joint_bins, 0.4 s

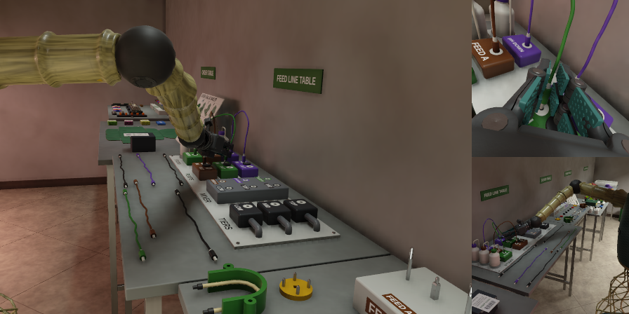R joints 99 40 58 99 -5 27 -71, 944 -102 93, 83 43 -36, 46 -89 0, 12. Torso joints 626. Camera 214 -1279 378, 54 82 -22, 84 -54 4

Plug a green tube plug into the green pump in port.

141 124 113 130 147 125 123 21 128
